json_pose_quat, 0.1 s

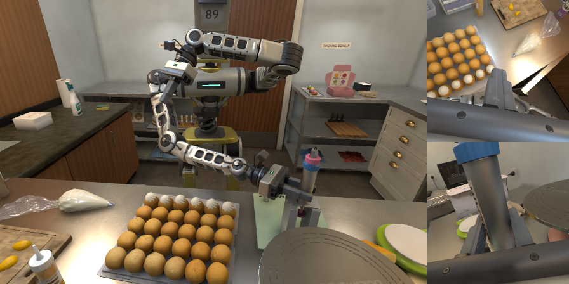R 585 231 179, 62 79 0, 79 -62 0, 33. L 356 -161 379, 40 -50 -77, -78 -62 0, 0. Base. Camera 1041 -57 560, -90 6 -44, 7 100 0
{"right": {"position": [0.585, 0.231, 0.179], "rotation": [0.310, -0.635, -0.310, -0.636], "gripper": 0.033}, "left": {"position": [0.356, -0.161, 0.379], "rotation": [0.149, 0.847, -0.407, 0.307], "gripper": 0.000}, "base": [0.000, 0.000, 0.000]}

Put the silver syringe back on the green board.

{"right": {"position": [0.585, 0.231, 0.178], "rotation": [0.307, -0.636, -0.313, -0.634], "gripper": 0.070}, "left": {"gripper": 0.036}}
